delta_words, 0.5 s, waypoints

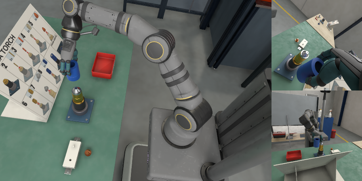R -172 604 497, 0 100 0, -28 0 -96, 45, tips 12 9 104, 18 68 105, 3 67 105. Base. Camera 815, 10 82 56, 99 -12 0

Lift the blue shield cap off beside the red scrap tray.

R right 23 down 123 away 58 cw 29 close 15t502520497i499487498m500492498 B500500500
